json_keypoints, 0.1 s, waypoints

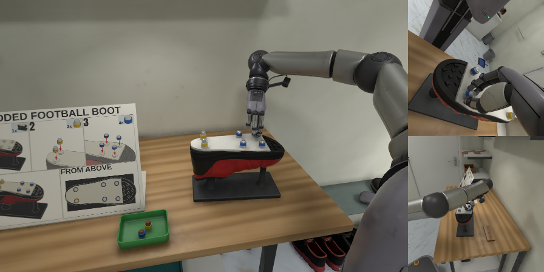R 464 -262 183, 0 0 -100, -53 85 0, 11, tips 13 28 104, 20 51 105, 5 52 105, -8 34 53. Base. Camera 101 304 510, 64 -61 -47, -70 -72 0
{"arm": {"points": [464.0, -261.8, 303.4, 472.0, -274.7, 183.4, 455.6, -248.7, 183.4], "thumb": [12.8, 28.1, 104.3], "index": [20.2, 50.8, 105.4], "middle": [5.1, 52.1, 104.8], "ring": [-8.1, 33.9, 53.3]}, "base": [0.0, 0.0, 0.000]}

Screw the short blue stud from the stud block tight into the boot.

{"arm": {"points": [464.0, -262.2, 304.2, 464.8, -271.8, 184.1, 462.3, -252.0, 184.2], "thumb": [13.8, 41.9, 99.6], "index": [18.3, 43.6, 102.4], "middle": [4.9, 46.0, 101.8], "ring": [-8.1, 33.8, 50.6]}}
